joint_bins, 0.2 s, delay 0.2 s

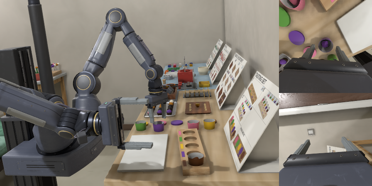R joints 107 41 80 136 149 43 -128, 460 -391 260, 100 -7 0, 0 0 -100, 110. L joints 5 25 -3 121 -33 35 -15, 377 256 62, 0 0 -100, -57 -82 0, 72. Torso joints 486. Base. Camera 626 -1135 520, -22 95 -22, 97 21 -9

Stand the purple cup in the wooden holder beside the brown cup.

128 128 128 128 128 128 128 254 128 133 126 129 125 122 131 168 128 128 128 128
